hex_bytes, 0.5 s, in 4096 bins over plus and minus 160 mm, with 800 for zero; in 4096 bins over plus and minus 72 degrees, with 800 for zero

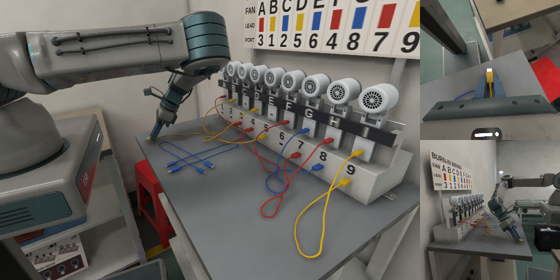R -239 350 728, -55 82 -13, -22 0 97, 15. Camera 1173, -3 46 88, 100 7 0

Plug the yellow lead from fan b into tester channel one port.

8019224F66477F9A79FF5
